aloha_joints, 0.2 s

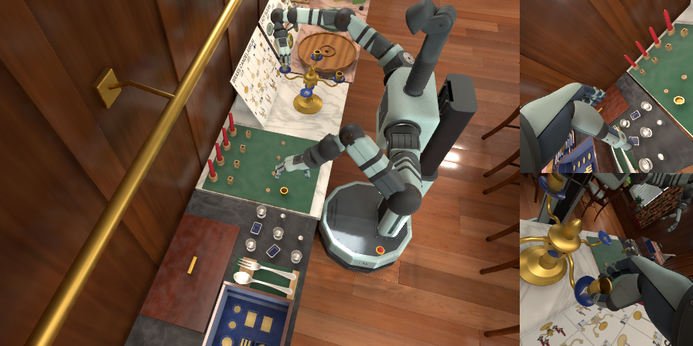R joints 117 31 19 45 -10 -96 -116, 552 -327 237, 0 0 -100, -40 92 0, 24, tips 12 20 104, 20 56 105, 5 57 105, -8 36 47. L joints 170 70 47 115 84 -11 -50, 424 369 355, 0 0 -100, -100 -1 0, 81, tips 13 10 103, 18 -89 104, 3 -89 105, -11 -90 102. Torso joints 717. Base. Camera 388 1034 1344, 12 -55 -83, -98 -19 -2
[2.973, 1.229, 0.827, 2.001, 1.458, -0.197, -0.875, 1.00, 0.013, 0.010, 0.103, 0.018, -0.089, 0.104, 0.003, -0.089, 0.105, -0.011, -0.090, 0.102, 2.043, 0.536, 0.324, 0.782, -0.177, -1.678, -2.024, 0.29, 0.012, 0.020, 0.104, 0.020, 0.056, 0.105, 0.005, 0.057, 0.105, -0.008, 0.036, 0.047, 0.717, 0.000, 0.000, 0.000]

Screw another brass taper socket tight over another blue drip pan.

[2.974, 1.229, 0.826, 2.002, 1.458, -0.197, -0.875, 1.00, 0.013, 0.010, 0.103, 0.018, -0.089, 0.104, 0.003, -0.089, 0.105, -0.011, -0.090, 0.102, 2.041, 0.547, 0.321, 0.803, -0.187, -1.656, -2.029, 0.11, 0.013, 0.031, 0.102, 0.019, 0.050, 0.104, 0.005, 0.052, 0.103, -0.008, 0.036, 0.047, 0.717, 0.000, 0.000, 0.000]
